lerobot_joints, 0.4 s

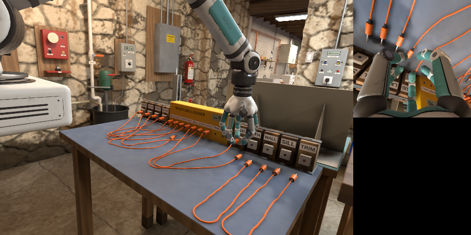R joints 21 49 83 3 44 -89, 663 -219 842, 9 0 -100, 40 91 4, 45, tips 0 -30 147, 29 -10 147, 18 25 146, -18 24 146, -29 -9 147. Torso joints 664. Base. Camera 5 -519 1074, 72 65 -24, 68 -74 6
{"j1.pos": 20.8, "j2.pos": 49.1, "j3.pos": 82.5, "j4.pos": 3.0, "j5.pos": 43.7, "j6.pos": -89.0, "grip.pos": 28, "thumb_x.pos": 0.0, "thumb_y.pos": -29.9, "thumb_z.pos": 146.6, "index_x.pos": 29.0, "index_y.pos": -9.7, "index_z.pos": 146.5, "middle_x.pos": 18.0, "middle_y.pos": 24.6, "middle_z.pos": 146.4, "ring_x.pos": -18.0, "ring_y.pos": 24.5, "ring_z.pos": 146.5, "little_x.pos": -29.3, "little_y.pos": -9.3, "little_z.pos": 147.2, "t1.pos": 663.9, "forward.pos": 0.0, "left.pos": 0.0, "turn_left.pos": 0.0}

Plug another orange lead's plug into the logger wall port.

{"j1.pos": 24.5, "j2.pos": 53.5, "j3.pos": 74.5, "j4.pos": 0.2, "j5.pos": 51.7, "j6.pos": -87.3, "grip.pos": 28, "thumb_x.pos": 0.0, "thumb_y.pos": -30.0, "thumb_z.pos": 146.6, "index_x.pos": 29.3, "index_y.pos": -9.4, "index_z.pos": 146.9, "middle_x.pos": 18.2, "middle_y.pos": 24.6, "middle_z.pos": 146.3, "ring_x.pos": -18.4, "ring_y.pos": 24.8, "ring_z.pos": 146.7, "little_x.pos": -29.0, "little_y.pos": -9.3, "little_z.pos": 147.2, "t1.pos": 663.9, "forward.pos": -0.1, "left.pos": 0.0, "turn_left.pos": 0.0}
